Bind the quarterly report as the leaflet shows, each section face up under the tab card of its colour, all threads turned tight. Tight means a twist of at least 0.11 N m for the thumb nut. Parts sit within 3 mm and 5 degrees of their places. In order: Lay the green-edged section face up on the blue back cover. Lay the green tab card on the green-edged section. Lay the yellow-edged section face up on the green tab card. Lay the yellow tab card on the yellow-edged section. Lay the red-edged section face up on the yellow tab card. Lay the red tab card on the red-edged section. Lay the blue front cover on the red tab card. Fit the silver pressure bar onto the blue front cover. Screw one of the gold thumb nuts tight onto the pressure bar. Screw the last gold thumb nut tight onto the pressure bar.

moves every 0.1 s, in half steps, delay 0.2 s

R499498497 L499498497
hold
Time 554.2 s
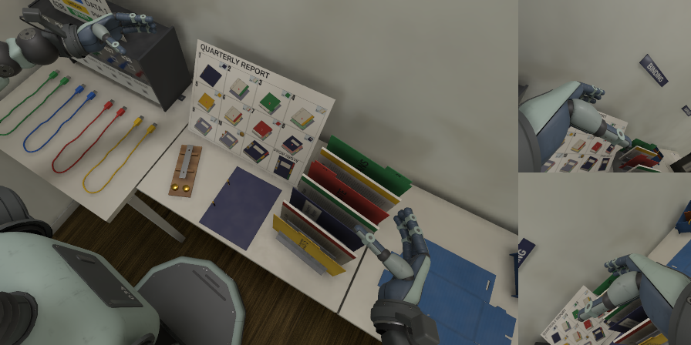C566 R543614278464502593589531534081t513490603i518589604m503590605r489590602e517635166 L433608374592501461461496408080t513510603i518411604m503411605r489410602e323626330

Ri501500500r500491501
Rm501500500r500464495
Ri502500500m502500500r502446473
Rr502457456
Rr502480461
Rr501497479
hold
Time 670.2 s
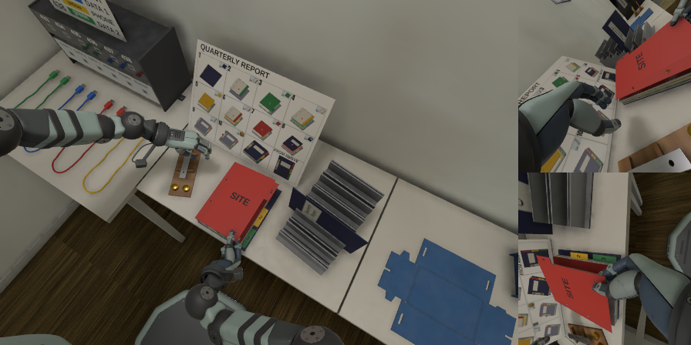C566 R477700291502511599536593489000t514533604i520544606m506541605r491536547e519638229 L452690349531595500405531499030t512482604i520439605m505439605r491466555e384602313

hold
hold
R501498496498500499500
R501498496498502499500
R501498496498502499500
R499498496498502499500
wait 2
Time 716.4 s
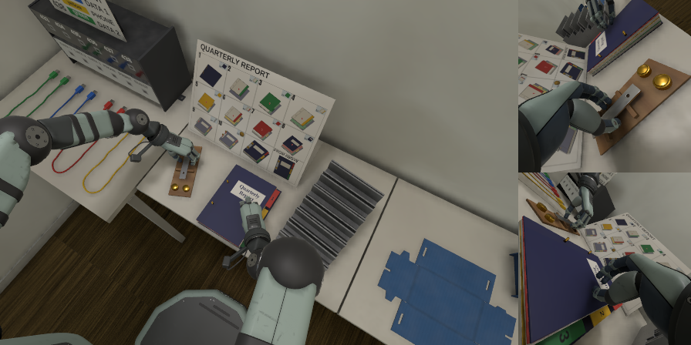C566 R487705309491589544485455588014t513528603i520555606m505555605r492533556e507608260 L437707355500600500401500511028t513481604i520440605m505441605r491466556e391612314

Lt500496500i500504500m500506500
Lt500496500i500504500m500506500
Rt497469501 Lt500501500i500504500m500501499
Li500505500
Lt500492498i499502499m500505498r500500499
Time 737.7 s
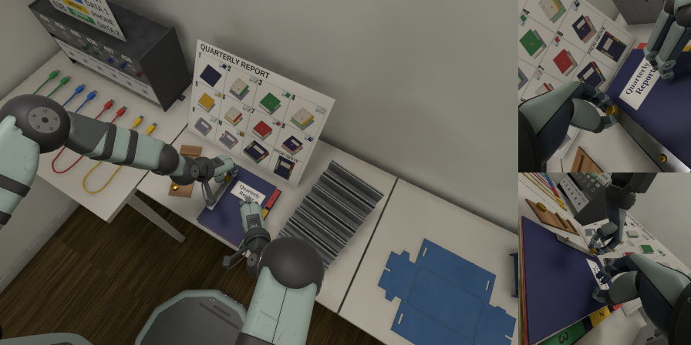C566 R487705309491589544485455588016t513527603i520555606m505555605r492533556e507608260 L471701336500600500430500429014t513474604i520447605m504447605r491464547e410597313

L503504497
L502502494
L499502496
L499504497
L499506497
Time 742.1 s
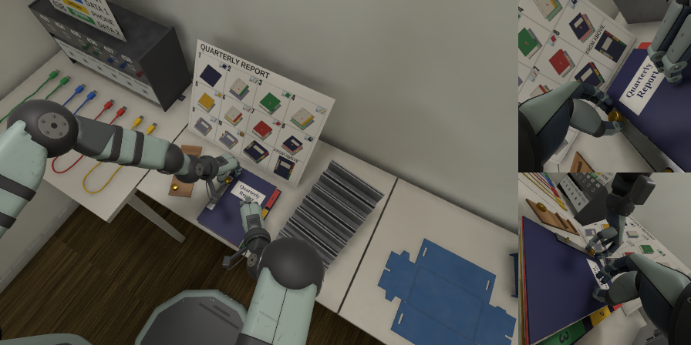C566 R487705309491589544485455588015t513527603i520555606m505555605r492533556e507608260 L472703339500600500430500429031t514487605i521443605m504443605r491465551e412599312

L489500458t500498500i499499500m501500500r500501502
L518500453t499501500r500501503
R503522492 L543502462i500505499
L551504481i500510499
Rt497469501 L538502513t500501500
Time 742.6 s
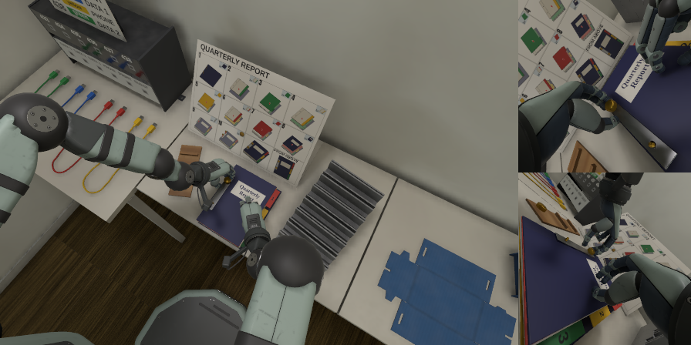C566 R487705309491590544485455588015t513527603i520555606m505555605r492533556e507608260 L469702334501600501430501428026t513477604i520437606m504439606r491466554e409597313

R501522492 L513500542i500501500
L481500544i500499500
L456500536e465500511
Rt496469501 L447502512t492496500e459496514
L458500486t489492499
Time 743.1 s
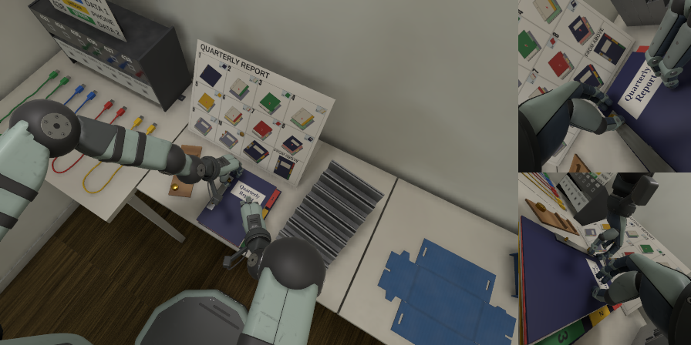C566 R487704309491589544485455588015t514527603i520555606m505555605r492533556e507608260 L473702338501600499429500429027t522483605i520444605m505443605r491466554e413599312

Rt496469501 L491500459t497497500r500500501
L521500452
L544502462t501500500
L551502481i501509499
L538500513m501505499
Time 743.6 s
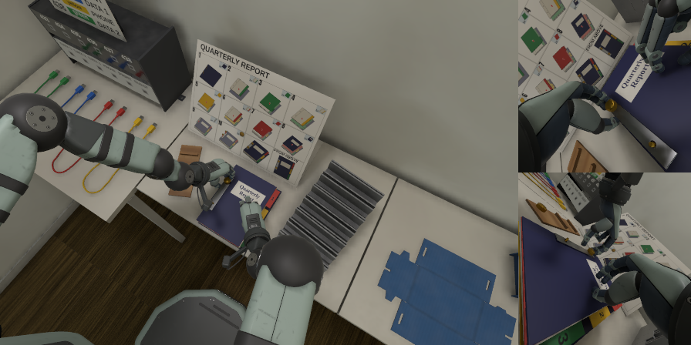C566 R487704309491590544485456588016t513526603i520555606m505555605r492533556e507607260 L469702334501600501430501428027t512478605i520437606m505439606r491466555e409597313

R501520492 L513500542i500501500
R500522494 L481502544m500501500
Rt496469500 L456500536i500499500
R501522492 L447502514
R501522492 L460500488t489492499
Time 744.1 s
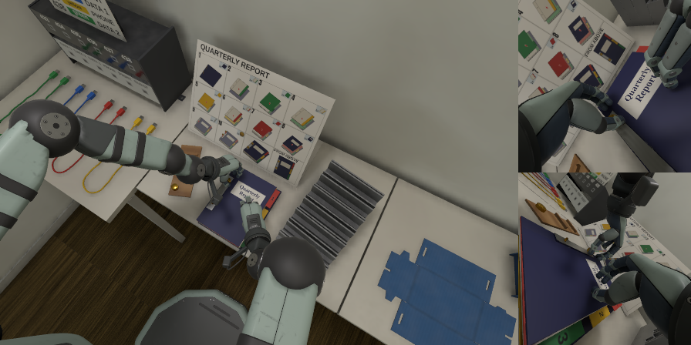C566 R487704309491589544485455588016t514526603i520555606m505555605r492533556e507608260 L473702338501600499429500429027t523483605i520444605m506443605r491466555e413599312

L491500459t497497499e487498502
L519498451e511504499
Rt497472502 L543502462t501501500
R503522491t497473502 L553502482i500509499
Rt497474502 L539502511
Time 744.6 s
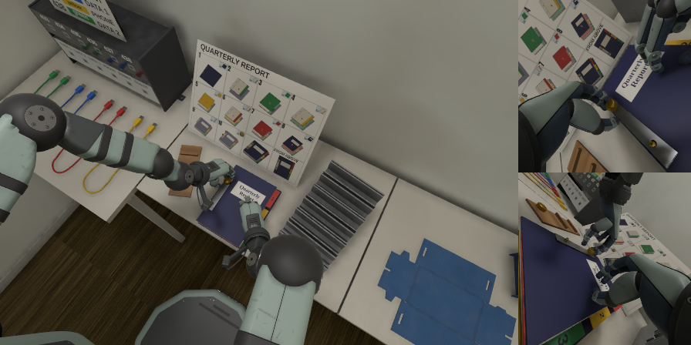C566 R486704309492590544485456588018t512524602i520555606m505555605r492533556e507607260 L468702334500600501430501428026t512478604i520436606m505441606r491466555e408597313

Rt497474502 L513500542i500501500
L481502544
L458500536t498497500
Rt497472501 L449502514t492494499
L460500486t491490499
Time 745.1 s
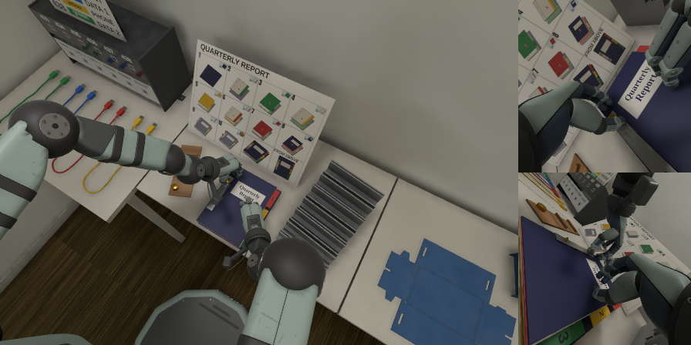C566 R487704309491589544485455588015t514527603i520555606m505555605r492533556e507608259 L473703338501600499429500429029t522485605i520443605m505443606r491466555e412599312

L489500458t497496499
L519498451t500499500
L544502462t501501500
L550504483i500509499
Rt497473502 L538502513
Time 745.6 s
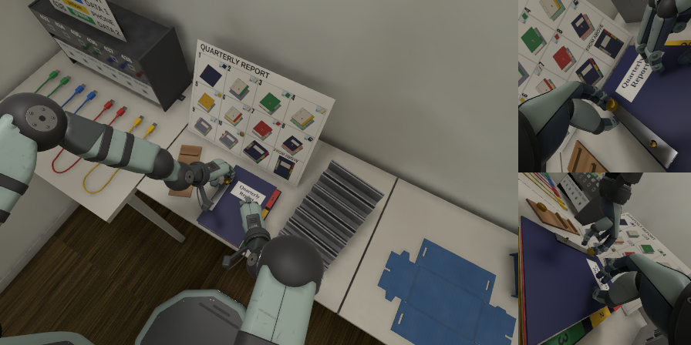C566 R487705309491590543485456588017t513526602i520555606m505555605r492533556e507607260 L469702334500600501430501428026t512477604i520437606m505441606r491466555e409597313

L513500542i500501500e500514500
Rt497474503 L483500543
L458500536i500499500
L449502514
Rt496473502 L458500488t489491499
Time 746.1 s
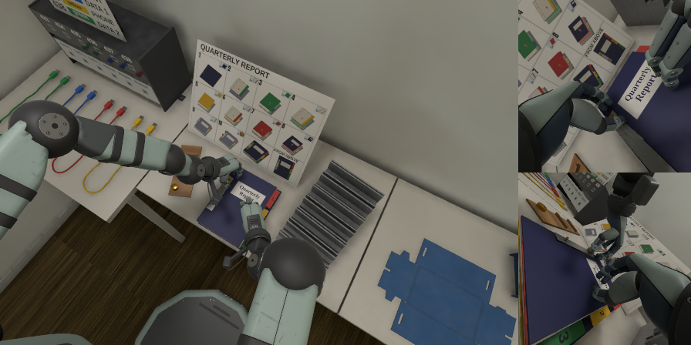C566 R487705309491589544485455588015t514527603i520555606m505555605r492533556e507608260 L473702337501600499429500429028t522484605i520444605m505443606r491466555e412600312

L489500458t497496500
Rt497473501 L520500454t500499500
L544502462t501501500
R502522494t497473501 L550502483i500509499
Rt497473501 L536502512i500505499
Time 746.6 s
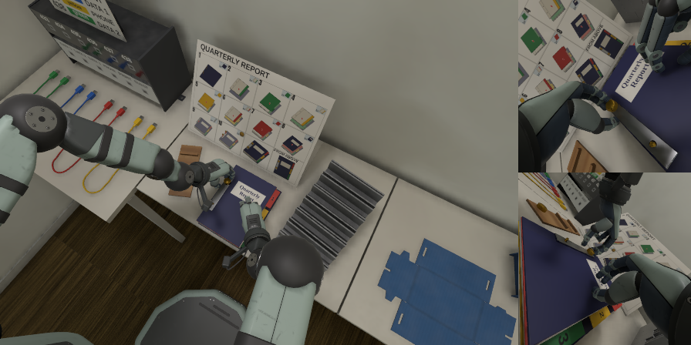C566 R487704309491590543485456588016t513527603i520555606m505555605r492533556e507607260 L469702334500600501430501428026t512478605i520437606m505440606r491466555e408597313

R500520494 L513500542i500501500m500502499
Rt497472502 L483502545
R500520494 L458500536
R500522494 L449500514t492494499m500499500
L460500486t491490499e467494510
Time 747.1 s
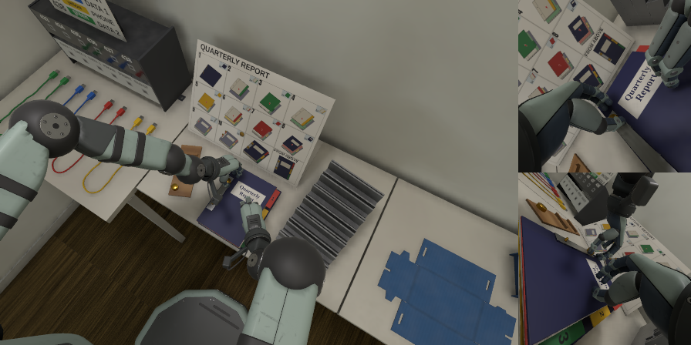C566 R487704309491589544485455588015t513527603i520555606m505555605r492533556e507608260 L473703338501600499429500429029t522485605i520443605m505444605r491466555e413599312

Rt497472501 L489502458t497496499
L519500451t500499500
R503522492 L544500462t501501500
L552502484i501509498
L538502513i500505499m501504499
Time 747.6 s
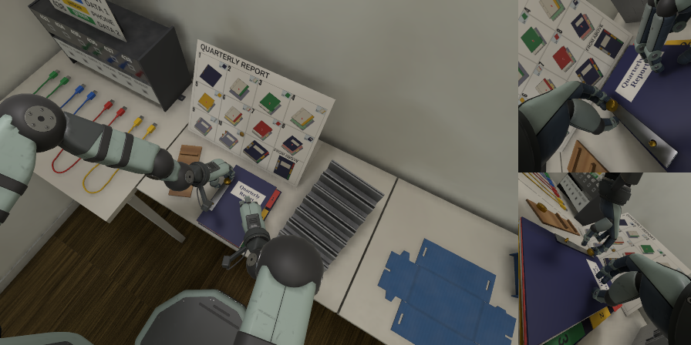C566 R486704309492590544485456588017t512526603i520555606m505555605r492533556e507607260 L469702333501600501430501428026t512477604i520436606m505440606r491466555e408598313

Rt498473502 L513500542i500501500
R500520494 L481500544m500501500
L456500536i500499500
R500522494 L449502514t492495500
L458500488t491491499
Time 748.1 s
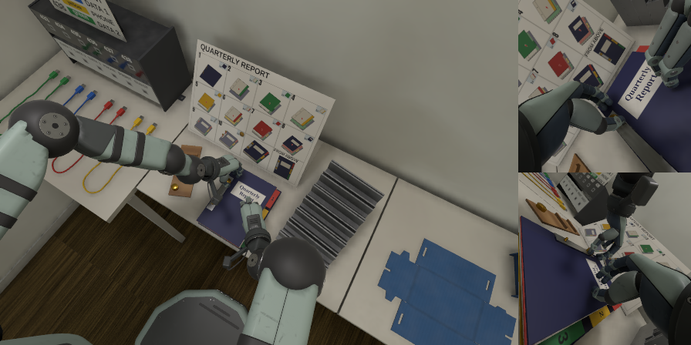C566 R487704309491589544485455588016t514527603i520555606m505555605r492533556e507608260 L473702338501600499429500429028t523484605i520444605m505443605r491466555e412599312

Rt497472501 L489500458t497497499
L517498455t499499500e511502499
L535500472t500501500
R503522492 L535504497i500509499
L518502508i499508499
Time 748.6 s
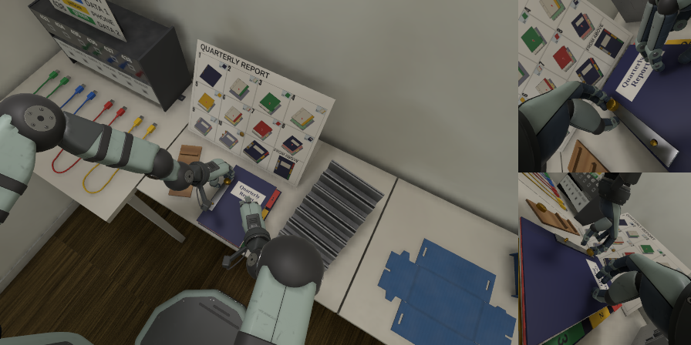C566 R487704309491590544485456588017t513526604i520555606m505555605r492533556e507607260 L468702334501600501430501428026t512478604i520436606m505442605r491466555e408597313

R500520494 L497500514i500502500
R500520494 L492500510i500499500
hold
hold
hold
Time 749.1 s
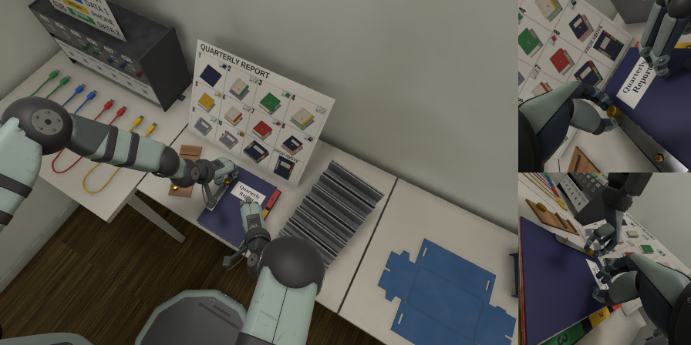C566 R487704309491590544485455588017t513526604i520555606m505555605r492533556e507607260 L470703336500600500430500429022t512479604i520444605m505443605r491466555e410599313

hold
L519500506
L532498513
L506498521
R503522492 L473498525500498500500t503491499
L460498505t502488499
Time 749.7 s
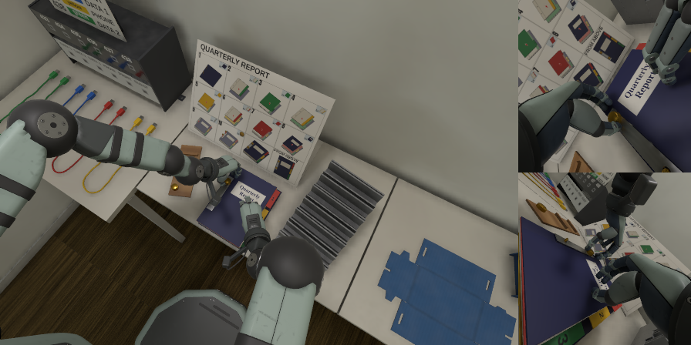C566 R487704309492589544485455588017t513526603i520555606m505555605r492533556e507607260 L473703337500600500429500429032t510488605i520443605m505443605r491466555e412599312

L465500473
L489500456t500499500
L518500453
L542502464t499502500i500506499
L552504484i500511499e532518492
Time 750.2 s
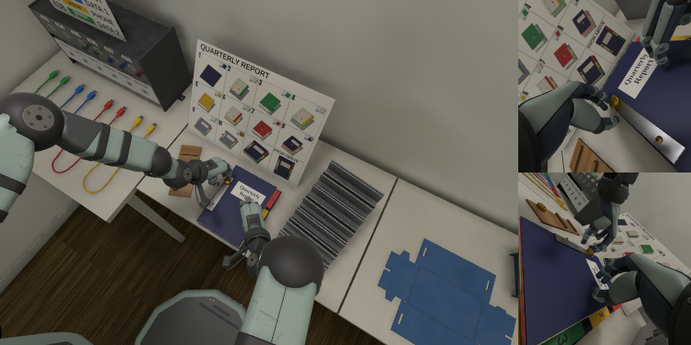C566 R487704309492590544485456588017t513526603i520555606m505555605r492533556e507607260 L467702335500600501431501428025t513477604i519435606m505443605r491466555e407597313

L538504513
L513500542i500501500
L483500543i500499500
L459500535i500498500
L449500512502500501500t492494499
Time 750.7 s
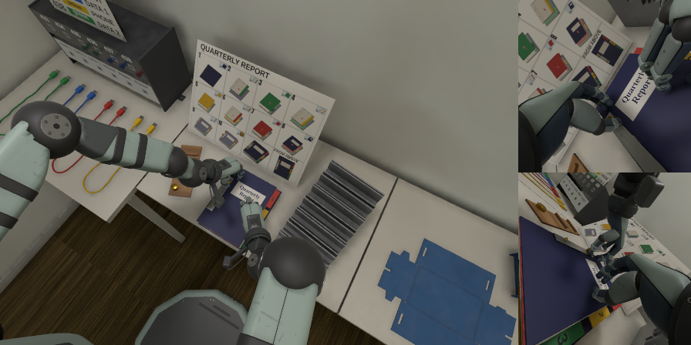C566 R487704309491589544485455588017t514526603i520555606m505555605r492533556e507607260 L475702336500600499430499429026t517483605i520445605m505443605r491466555e413600312

R500522494t496473501 L460498486t491491499
L489500458t498497500
L518500453
L544502462t501501500
L553504482t501501500i501510499
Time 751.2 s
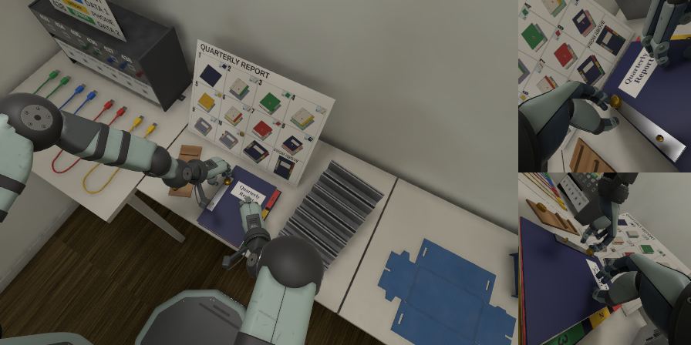C566 R487704309492590544485456588017t512525603i520555606m505555605r492533556e507607260 L466702335500600501431501428025t511477604i519436606m505443605r491466555e407597313

R503520492 L539502511i500507499
Rt498475502 L513500542i500502500
R500520494t497475502 L481500544i500499500
R500522494 L457500534
L449500512t492495499e462494512
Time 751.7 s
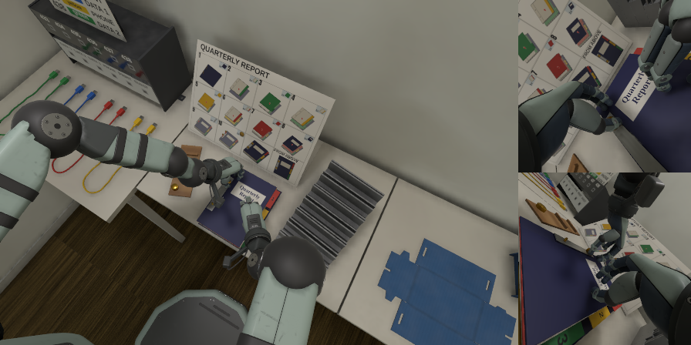C566 R487704309491589544485455588016t513526603i520555606m505555605r492533556e507607260 L475702336500600499430500429026t517482605i520444605m505443605r491466555e413599312

L458500488t489492499e467494510
L490502461t497497499e490498503
L517500455t499500500
L535502472t501501500i501505499
L535504497i501510499
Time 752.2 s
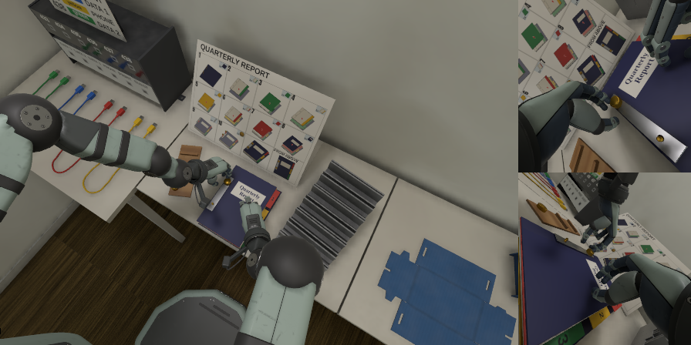C566 R487704309492590543485456588017t512526604i520555606m505555605r492533556e507607260 L467702335500600501431501428025t512478604i519436606m505443605r491466555e406598313

R502520494 L519502506i500509499
L498500512i500502500
R500520494 L492500510i500499500
L497500503
hold
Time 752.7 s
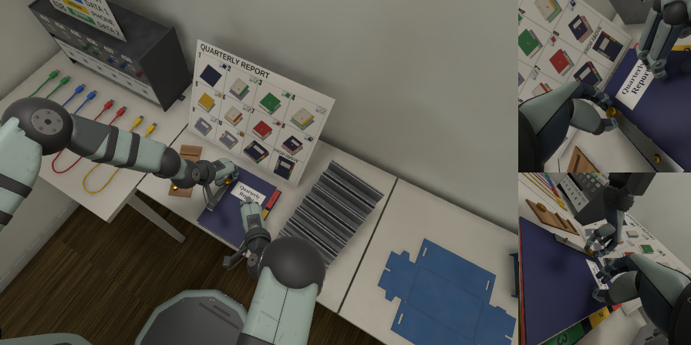C566 R487704309491590544485456588017t513526604i520555606m505555605r492533556e507607260 L471702335500600500430500429022t513478604i520445605m505443605r491466555e410599313

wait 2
Lt500497500i500503500m500503500
L501502498t500496500i500505500m500505500
Lm500505500
Rt498475501 L500502500500504500500t500501500i500505500m500505500
L500502500500526500500t500497499i499502499m500502499
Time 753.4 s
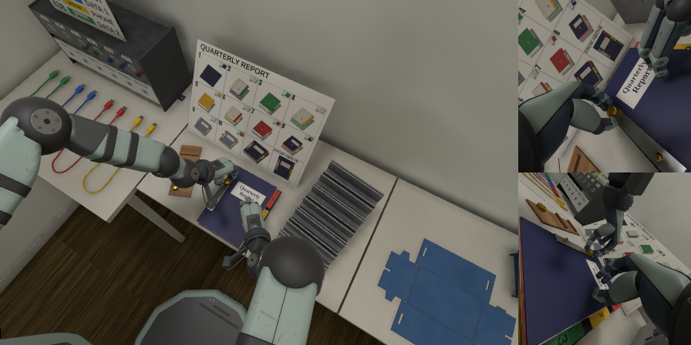C566 R487704309491590544485456588017t513526604i520555606m505555605r492533556e507607260 L471703335500600500430500429019t513477604i520445605m505445605r491466555e410599313

L500502500500548500500t501485496i498506498m500506497r500500498
L498500499500558500500t502475491i498510496m499510495
R500522494 L500500500500560500500t502473489i498513495m499511494r500500497
L503500499498560499500t501477491m500510495
Rt498474502 L503498497498560499500t500484494i498512496m500507497r500500498
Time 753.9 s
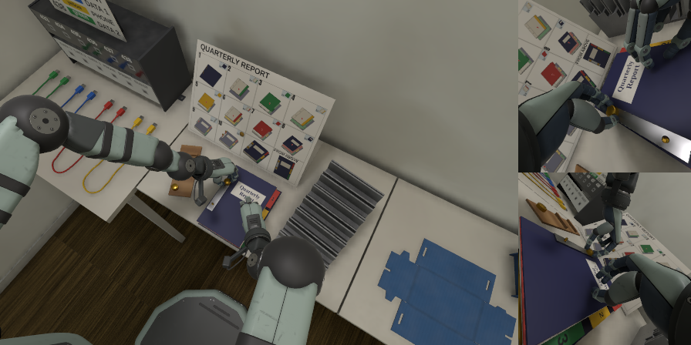C566 R487704309492590544485456588017t513526603i520555606m505555605r492533556e507607260 L470703335500600500412500453014t514474604i520447605m505449605r491466554e408598313

Rt498474502 L501498496499560497500r500500498
L501500496498560499500t501481493i498513496r500500498
L499500496500560500500t501478491i498515495m500509496r500500498
L499500496500554500500t500480492i499514495m500508497r500499498
L499500496500534500500t500479491i498515494m500509496r500499498
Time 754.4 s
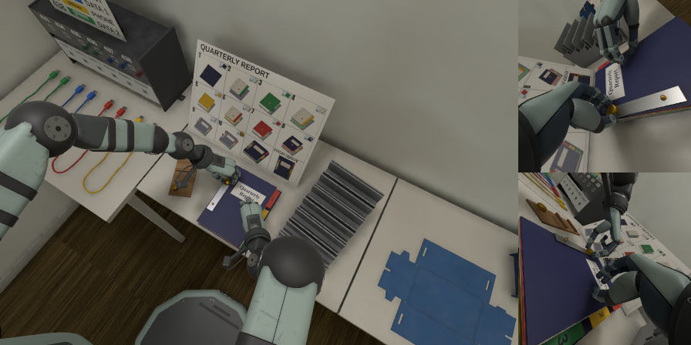C566 R487704309491590544485456588016t513526603i520555606m505555605r492533556e507607260 L471703335500600500400500509012t514473604i519446605m504450604r491466551e410602312

R500520494 Lt500476490i498516494m500510496r500499498
Lm500510495
Lr500499499
hold
hold
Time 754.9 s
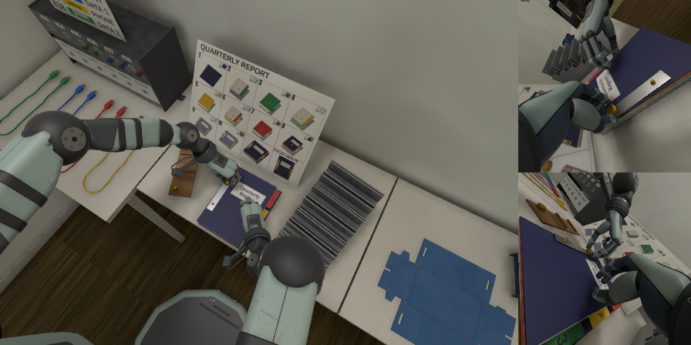C566 R487704309491590544485456588017t513526604i520555606m505555605r492533556e507607260 L471703335501600501406500535012t513473604i519447605m504450605r491464547e413606311

L499498497t500487496i499508498m501505498
Lt501500500i500501500m500501500
L499496497t500501500i500499500m500499500
hold
Lt499500499i500499499m500499499
Lt500501500
Lt500503500i500497500m500497500
Lm500497500
L500500500499492502500i500498500
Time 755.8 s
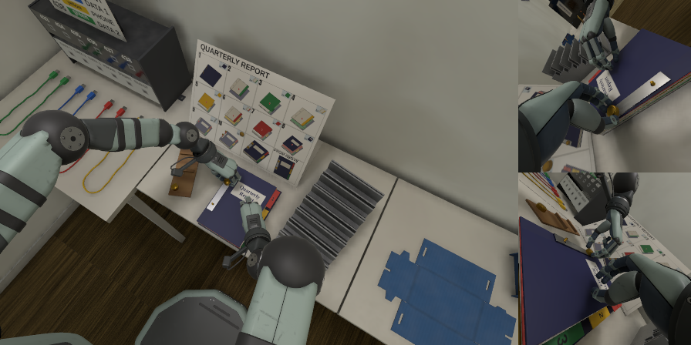C566 R487704309492590544485455588017t513525604i520555606m505555605r492533556e507607260 L471702335500600500406500535017t513476604i520444605m504447605r491464547e413605311

L500500500499456502500i500501500m500498500r500501502e480478508
L503500499500420500500m501499500r500501504
L501498498500404500500t499500500m501499500r500501504
L500498500499400502500m501499500r500501505
L502500501501400503500r500501504
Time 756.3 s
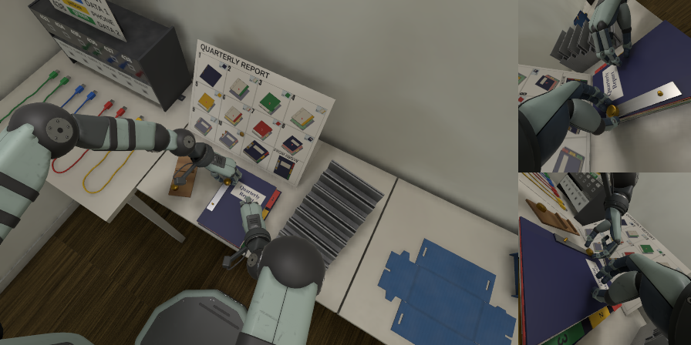C566 R487704309491590544485456588017t513526604i520555606m505555605r492533556e507607260 L471702335500600500400500503022t513478604i520443605m504444605r491465549e409601313

L502500501502408501500e514504496
L502500501502444501500r500500502
Rt498475501
hold
L500500500500500500500
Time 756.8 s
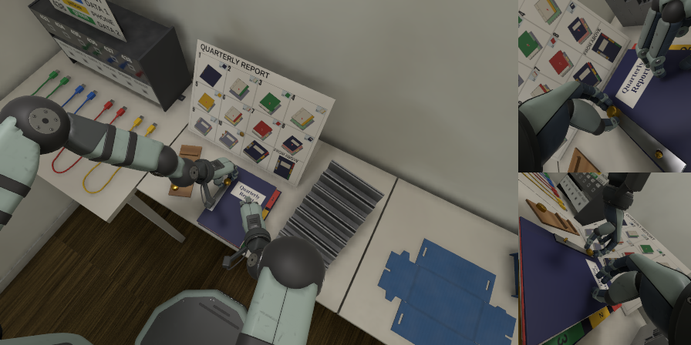C566 R487704309491590544485455588017t513526604i520555606m505555605r492533556e507607260 L470702335500600499429500429022t513478604i520443605m505443605r491466555e409598313

hold
hold
L500502500i500502500m500501500
L501504498t500496500i500505500m500504500
Li500505500
Rt498475502 L503502499500504500500i500505500m500505500
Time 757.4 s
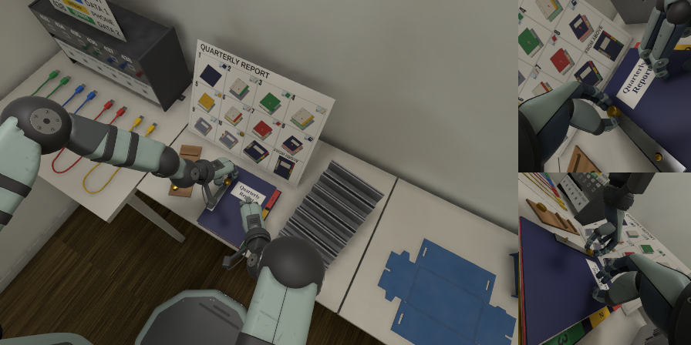C566 R487704309492590544485456588017t513526603i520555606m505555605r492533556e507607260 L470702335500600499430500429022t513478604i520443605m505443605r491466555e410598313

L500500500500524500500t500502500i500500499m500505500
R500522494 L500500500500548500500t500499500i500502499m501500500
L500500500500558500500t501488497i499507498m500504498r500500499
L501500498500560500500t502479493i498512496m500508495r500500497
L501500498499560497500t502481494m499508496
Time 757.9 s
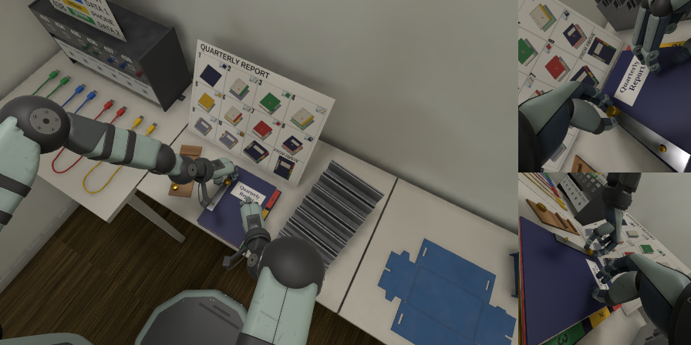C566 R487704309491590544485455588016t513526603i520555606m505555605r492533556e507607260 L471703335500600500418500443017t512477604i520446605m505448606r491466555e409598313

L501500498499560497500i498513496
L501500498500560500500t500480493i498514496m499508497r500500498
L499500497500560500500t500478491i498516494m500509496r500500498
L499500497498560499500t499475489i498518493m500509495r500500498
R500520494 L499500497497554501500t498476489r500500498
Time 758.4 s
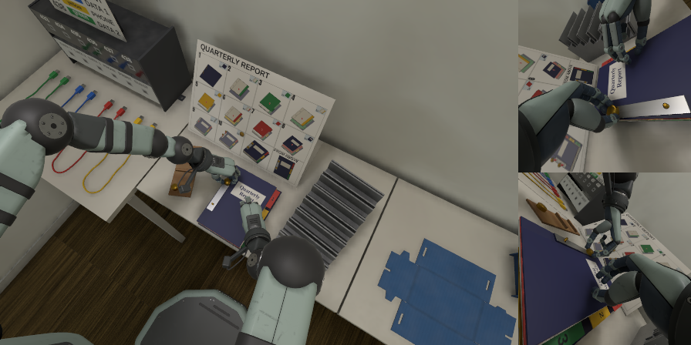C566 R487704309492590544485456588016t513526603i520555606m505555605r492533556e507607260 L471703335500600500400500497013t516474604i519446606m504450604r491466552e409600313

L499500496499534502500m501510495r500499498
Lt497477490r500499498
hold
hold
Lt496477490r500499499
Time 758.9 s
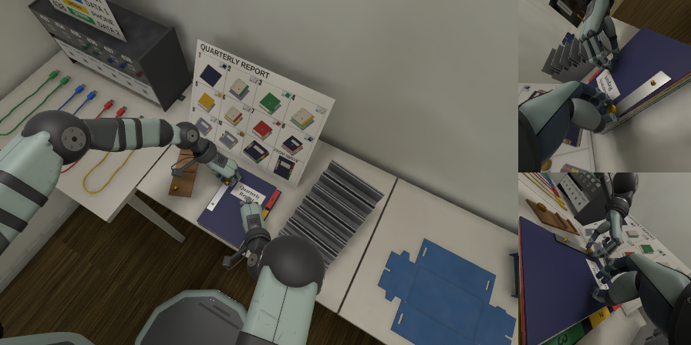C566 R487704309491590544485456588016t513526603i520555606m505555605r492533556e507607260 L471703335500600500406500534011t516473604i521447606m504450604r491465549e413606311

hold
hold
Lt498488496i498509497m500505498
L499498496t501500500i500500501m500501500r500501500
Li500499500m500499500
